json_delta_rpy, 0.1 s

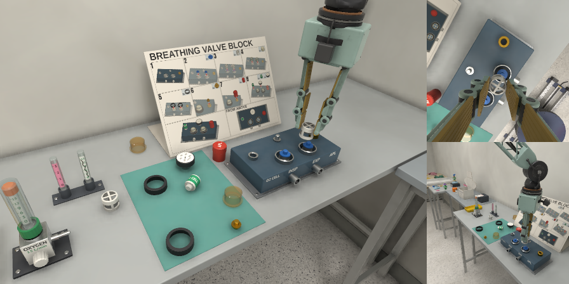R 779 -396 146, 0 2 -100, -90 -43 -1, 35. Base. Camera 367 147 512, 70 -43 -57, -50 -86 4

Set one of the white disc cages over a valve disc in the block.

{"arm": {"position": {"x": -1.3, "y": -3.7, "z": -3.4}, "grip": 0.17}}
